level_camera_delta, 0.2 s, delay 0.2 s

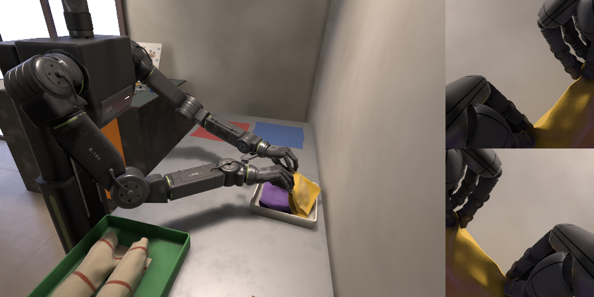R 224 481 647, 75 66 -11, 66 -75 3, 0, tips 13 32 104, 18 44 106, 4 45 105, -10 38 103, -23 40 92. L 258 481 736, 63 66 -41, -48 75 46, 0, tips 13 -32 104, 17 -43 106, 3 -46 104, -11 -38 102, -24 -40 92. Base. Camera 1383, 1 48 88, 100 -3 0

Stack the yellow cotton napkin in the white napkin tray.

R497503501501500501500t502523489i499484493m501493496r500500500l499500500 L497503502501500501499t503476489i499516492m501504497r500500500 B500500500
